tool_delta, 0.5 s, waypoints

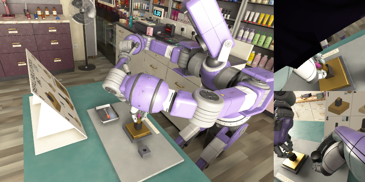R -18 412 732, 44 71 -55, -78 0 -62, 18, tips 15 30 124, 23 63 125, 6 63 125, -10 43 56. L 43 475 566, 0 100 1, -78 1 -62, 12, tips 16 -33 124, 24 -61 125, 6 -59 125, -10 -42 56. Base. Camera 566, 4 52 85, 100 -8 0

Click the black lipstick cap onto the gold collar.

R500501500500500500485t504525491i498484494m500491496r500499501 L502500500500500496509t500505499i501495499m500494499r500500500 B500500500
